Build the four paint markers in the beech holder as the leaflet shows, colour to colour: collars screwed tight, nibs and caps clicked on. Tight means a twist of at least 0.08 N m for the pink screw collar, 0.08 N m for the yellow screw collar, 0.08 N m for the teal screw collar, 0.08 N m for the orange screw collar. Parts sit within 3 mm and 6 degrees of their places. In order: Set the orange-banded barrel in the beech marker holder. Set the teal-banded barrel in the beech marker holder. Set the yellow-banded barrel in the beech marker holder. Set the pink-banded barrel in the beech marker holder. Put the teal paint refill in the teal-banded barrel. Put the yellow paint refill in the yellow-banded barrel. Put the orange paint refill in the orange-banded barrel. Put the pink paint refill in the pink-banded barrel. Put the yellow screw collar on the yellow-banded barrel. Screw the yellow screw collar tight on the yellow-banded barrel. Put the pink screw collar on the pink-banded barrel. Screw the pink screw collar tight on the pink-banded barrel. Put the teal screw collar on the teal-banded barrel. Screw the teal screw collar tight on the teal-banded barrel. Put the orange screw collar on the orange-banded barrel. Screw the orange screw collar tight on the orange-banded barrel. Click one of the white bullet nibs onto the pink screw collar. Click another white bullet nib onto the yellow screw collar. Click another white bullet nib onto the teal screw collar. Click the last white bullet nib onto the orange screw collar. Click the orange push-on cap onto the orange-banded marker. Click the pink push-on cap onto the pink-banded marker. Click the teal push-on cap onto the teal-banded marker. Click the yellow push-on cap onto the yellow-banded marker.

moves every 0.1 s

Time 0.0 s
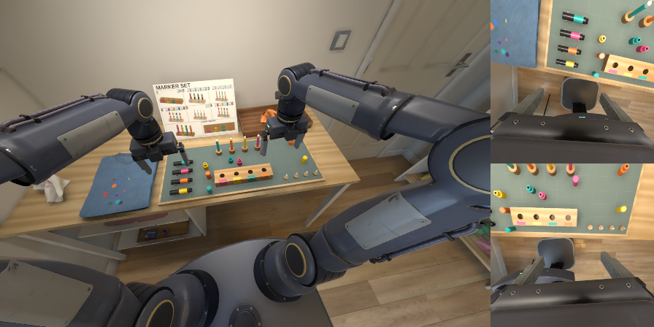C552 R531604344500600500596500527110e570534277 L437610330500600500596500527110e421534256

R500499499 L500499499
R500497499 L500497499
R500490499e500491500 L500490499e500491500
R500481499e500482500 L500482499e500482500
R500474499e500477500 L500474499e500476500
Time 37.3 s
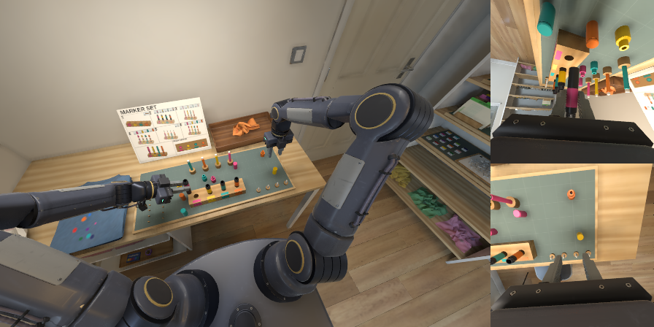C552 R534642371500600500596500528040e564544309 L441653337570554546445499584021e387559264

L511510497502499495500
L504508498
hold
hold
hold
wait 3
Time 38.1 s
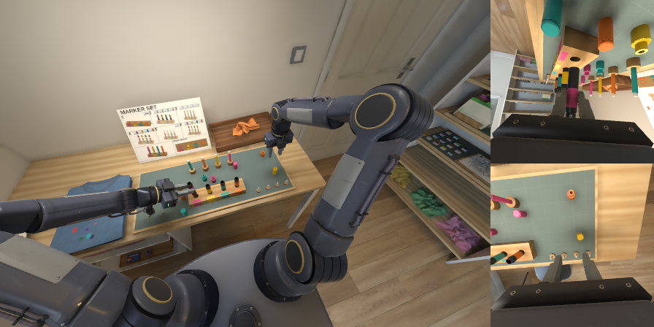C552 R534642371500600500596500528040e564544309 L444656337572550548445500583021e383563265

L501504500
L501508500
L501509500
L501508499
L501507499
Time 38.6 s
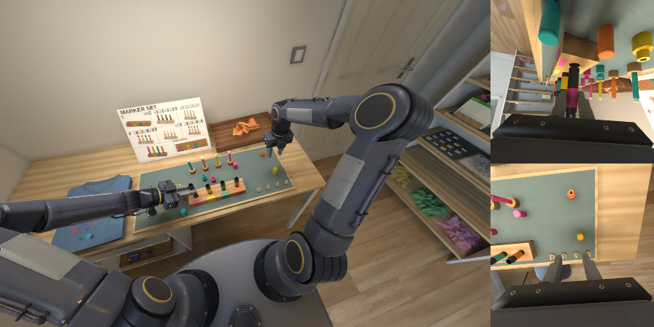C552 R534642371500600500596500528040e564544309 L444660337572550548445500583021e381567267

L500506499
L500505499
L500506499
hold
hold
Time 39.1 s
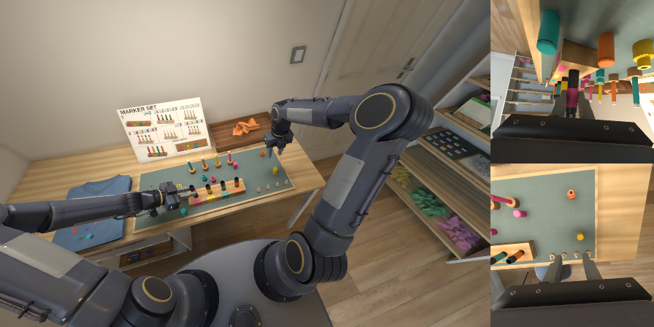C552 R534642371500600500596500528040e564544309 L444663337572550548445500583021e380570268

hold
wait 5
L501504499e496507500
L501509499
L500511499
L500510499
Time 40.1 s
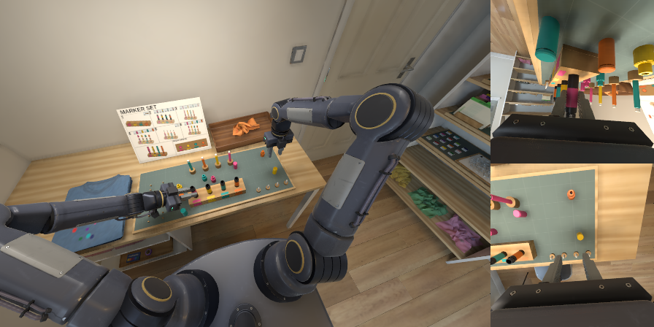C552 R534641371500600500596500528040e564544309 L444665337572550548445500583021e378573269

L500509499
L501507499500500500519
hold
hold
hold
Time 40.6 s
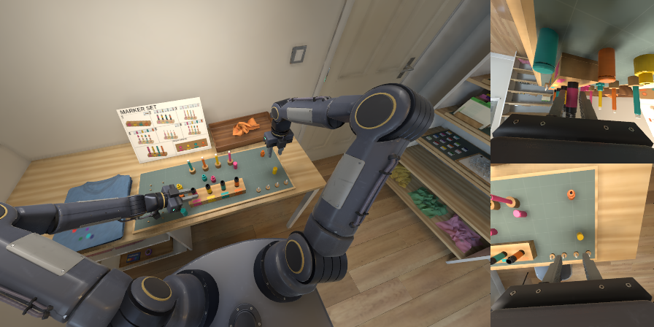C552 R534641371500600500596500528040e564544309 L444668337572550548445500583026e377576269

hold
hold
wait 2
L496493496
L491486493500500500490
L486477491500501501500
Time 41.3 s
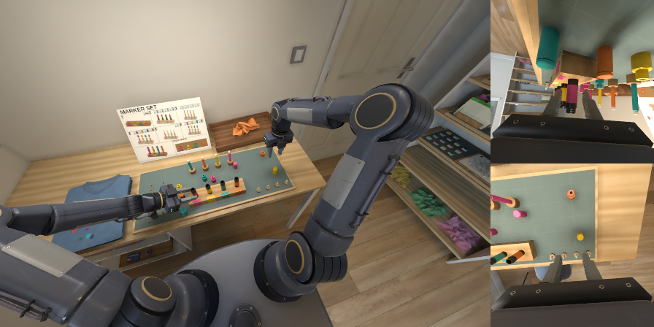C552 R534641371500600500596500528040e564544309 L442666336572550548445500583040e378573268

L485472493501504502500
L490473502503511507500
L495479510505519513500
L499485515506526518500
L500490516507530520500
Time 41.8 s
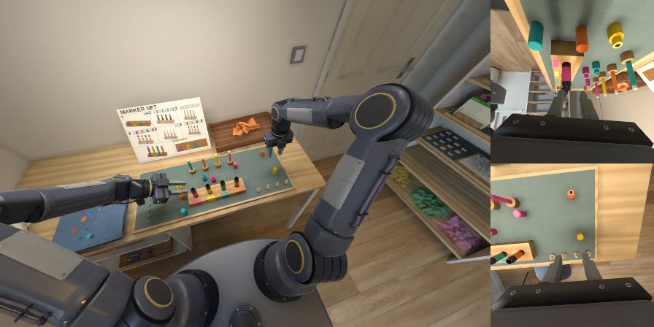C552 R534641371500600500596500528040e564544309 L438654338573560533468487594030e389559269

L500494516507530520500
L498495517507530520500
L497495518508531521500
L496497520508531521500
L494497522508531521500
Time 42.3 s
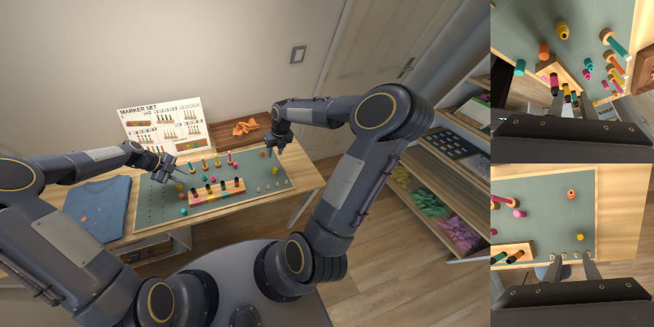C552 R534641371500600500596500528040e564544309 L436652348556583505530473591030e401556282

L493497523507530521500
L492497525507531521500
L492498526507530521500
L491498528508530521500
L492498531508530520500
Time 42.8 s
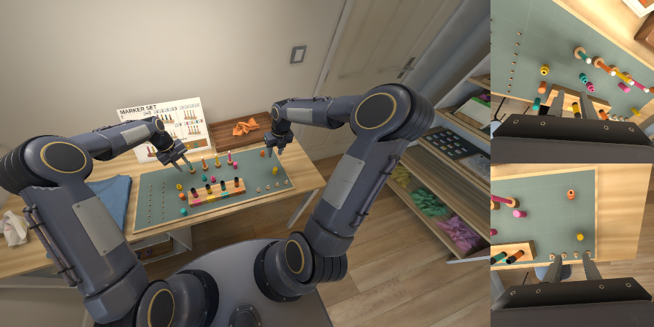C552 R534641371500600500596500528040e564544309 L432651361521598495581485557030e414559294

L493501535507526518500
L494505535505520514500
L497509525503512508500
L499511513
L499508504
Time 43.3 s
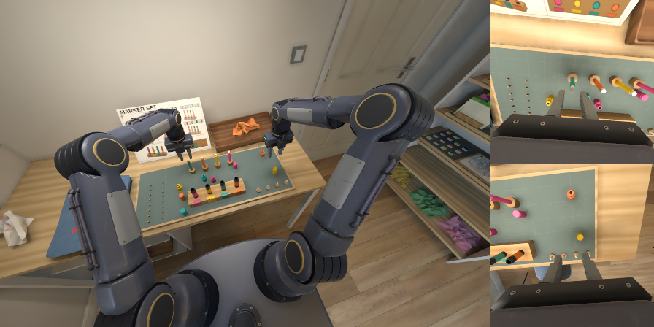C552 R534641370500600500596500528040e564544308 L430653376500600499596500528030e422566303

hold
hold
hold
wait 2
L500506500
L500512500
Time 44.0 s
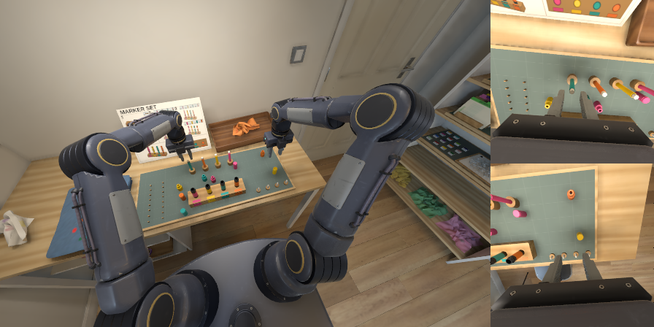C552 R534641371500600500596500528040e564544309 L430657377500600500596500528030e422567304

L500513500
L500510499501500500478
L500506499
L500502499
hold
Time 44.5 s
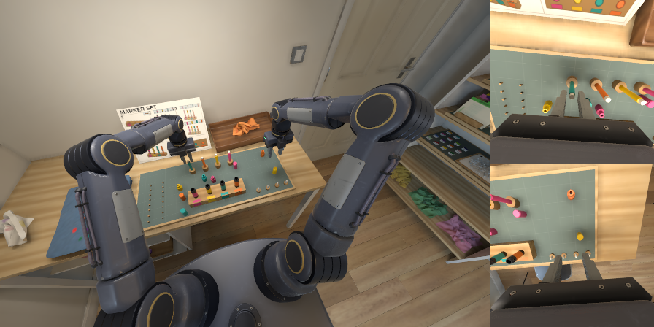C552 R534641370500600500596500528040e564544309 L430660377500600500596500528014e422569305

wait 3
L500499499500500500497
hold
hold
L500491498
L500482498
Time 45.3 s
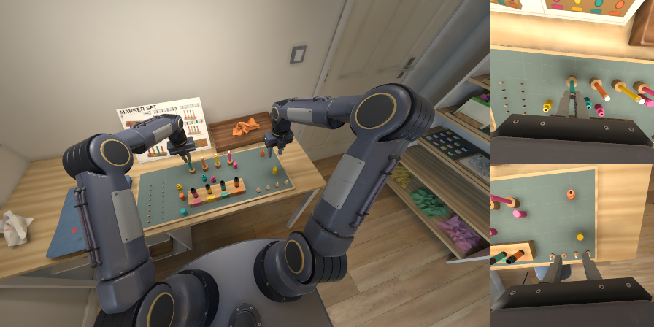C552 R534641370500600500596500528040e564544308 L430658377500600500596500528009e422568305

L500472499
L501466498
L507463494
L516463487
L530468478
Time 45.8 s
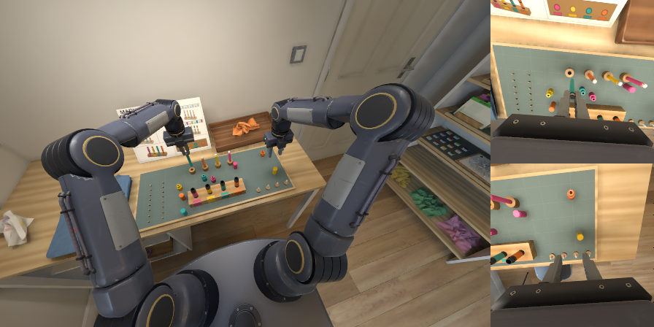C552 R534641370500600500596500528040e564544308 L434641373500600500596500529009e424560300

L541471471e510474480
L549475466e511475479
L550479464
L550483464
L550486464
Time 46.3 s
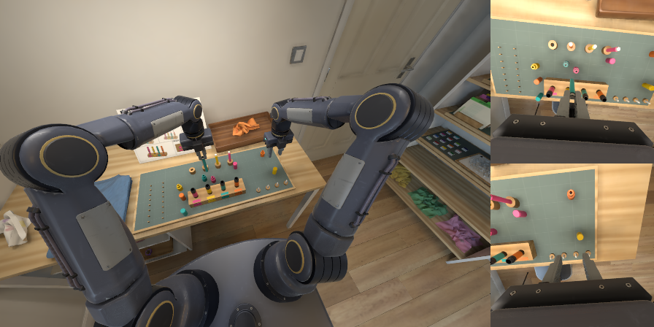C552 R534642371500600500596500528040e564544309 L459630356500600501596500528009e430547288

L546491467
L540497471
L527503480
L515506488
hold
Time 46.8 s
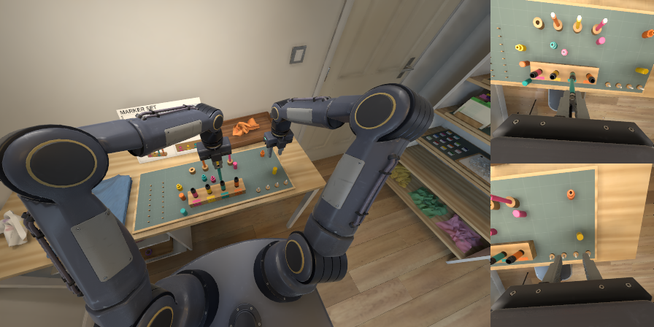C552 R534642371500600500596500528040e564544309 L474630346500600500596500529009e436543283

L501501497
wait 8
L499500499
hold
hold
hold
L500504499499500500500
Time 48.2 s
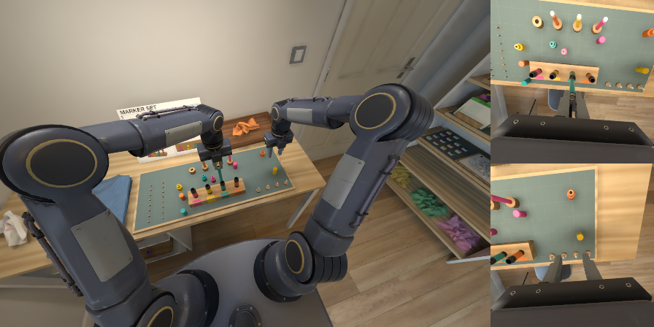C552 R534642371500600500596500528040e564544309 L474631346500600500596500528009e436543283

L500508500
L500509500
L500507499500500499500
L499506499
L499506499
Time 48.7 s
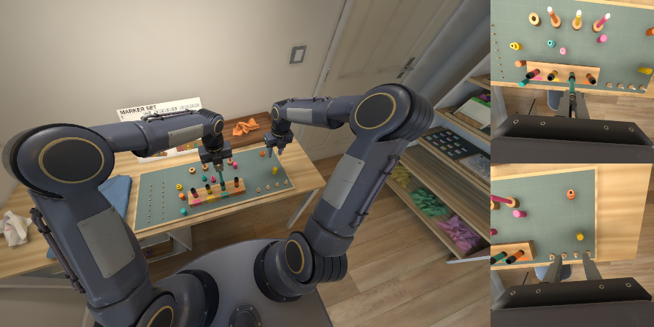C552 R534642371500600500596500528040e564544309 L474635346501600499596499528009e436544285

hold
hold
hold
L499506499
L499513499
L499522498
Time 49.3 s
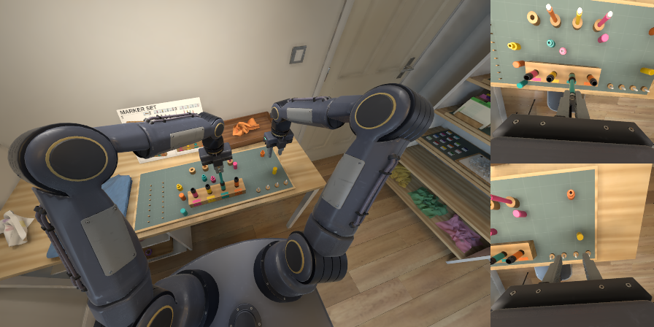C552 R534642371500600500596500528040e564544309 L474639346501600499596500528009e436545287

L500528498
L500532498
L500530499
L500524499
L499519499
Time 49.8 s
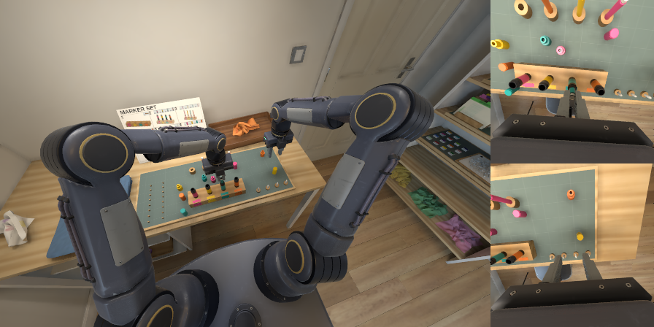C552 R534642371500600500596500528040e564544309 L474654346501600499596500528009e438550293

L499512499
L499507499500500500521
L500503499
hold
hold
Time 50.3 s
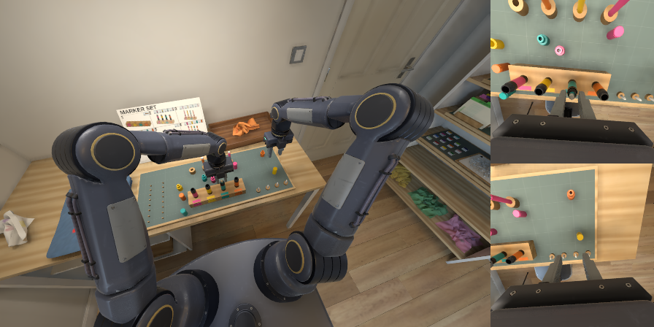C552 R534642371500600500596500528040e564544309 L474658346501600499596500528030e439551295

hold
hold
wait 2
L499491499
L499483500
L497478510
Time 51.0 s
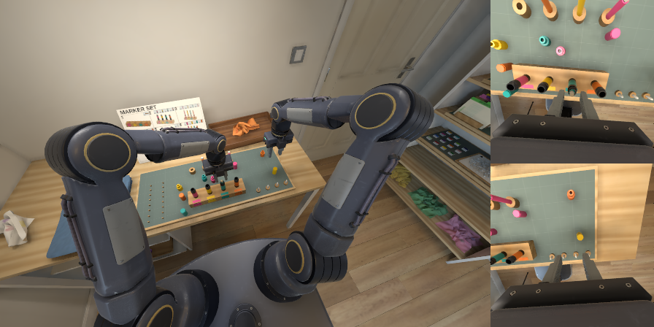C552 R534642371500600500596500528040e564544309 L474653346501600499596500528030e439550293

L493480522
L488486538
L484493550501500501500
L482500557
L482505558
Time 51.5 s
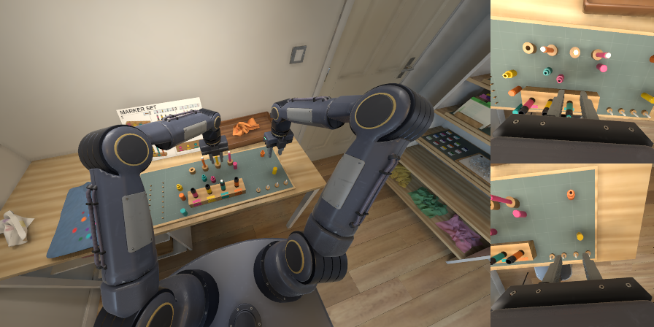C552 R534642371500600500596500528040e564544309 L467649370500600499596500528030e439558302

L484510549
L487512541
L492512526
L496510514
L498506504
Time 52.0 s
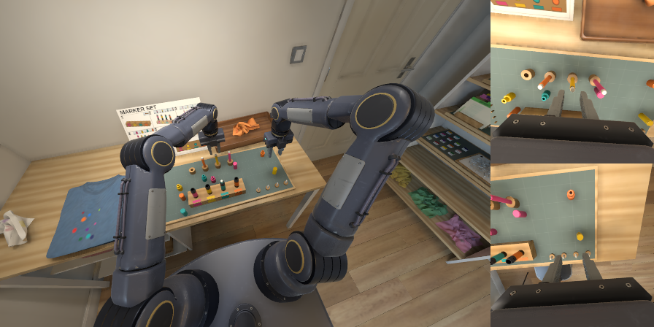C552 R534642370500600500596500528040e564544308 L463655386500600499596500528030e442575313

hold
hold
hold
L500505500
L500511500
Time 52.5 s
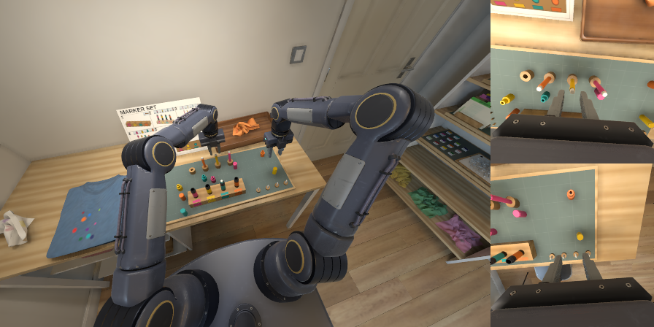C552 R534642370500600500596500528040e564544309 L463657386500600500596500528030e442576313

L500513500
L500510499501500500478
L500506498
L499503498
L499500499
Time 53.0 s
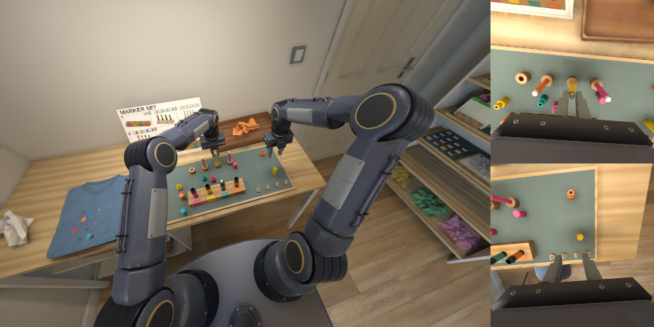C552 R534642370500600500596500528040e564544309 L463661386500600500596500528010e442578314

hold
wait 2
L500499499500500500497
hold
hold
L499499498
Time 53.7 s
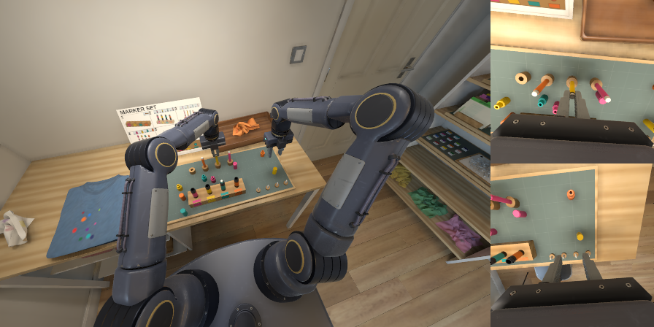C552 R534642370500600500596500528040e564544309 L463661387500600500596500528009e443578314

hold
hold
L500492499
L500484499
L500474499
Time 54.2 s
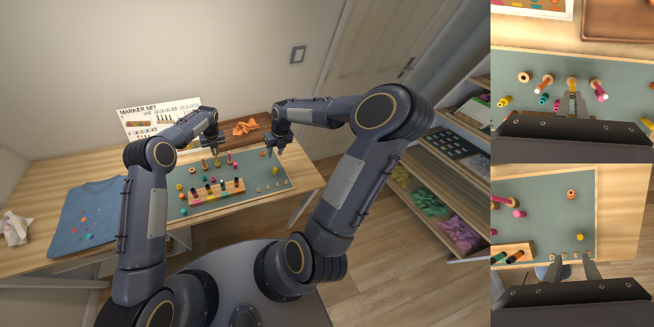C552 R534642370500600500596500528040e564544308 L463658386500600500596500528009e443577314

L499469497
L499465494e495487493
L498464487
L496466473
L495470458
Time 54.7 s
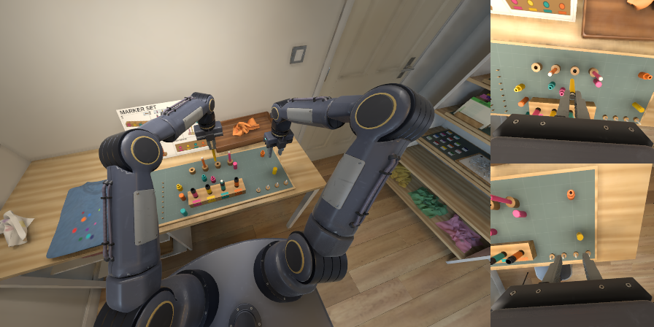C552 R534642370500600500596500528040e564544308 L462639379500600500596500528009e439566307

L494473448
L494477445
L494481444
L494484442
L495491449
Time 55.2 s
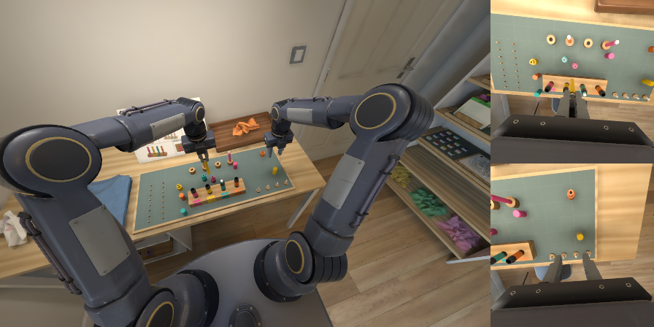C552 R534642371500600500596500528040e564544309 L459629351500600501596500528009e430545285

L496496457
L497503471
L498506483
hold
L499501498
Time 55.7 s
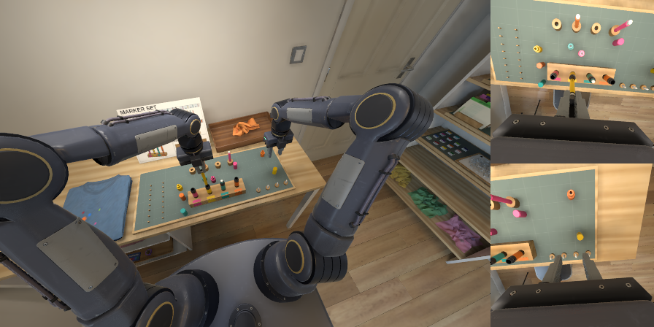C552 R534642371500600500596500528040e564544309 L458631341500600500596500528009e427540276

hold
hold
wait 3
L500504499
L501509500
L500509500
